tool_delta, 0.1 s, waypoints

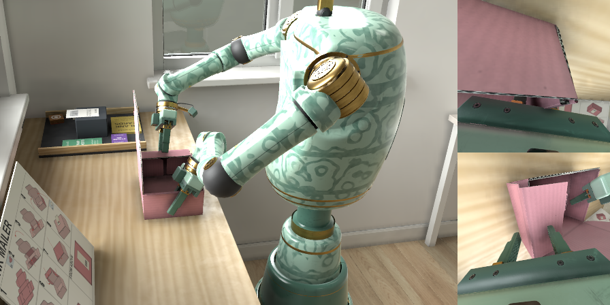R -180 752 1500, -4 80 -61, 28 -57 -77, 55. L -132 808 1254, -52 81 -28, 29 -13 -95, 21. Base. Camera 839, 2 45 89, 100 -4 0

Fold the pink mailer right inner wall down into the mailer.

R499505507500500500491 L502499506498498499499 B500500500
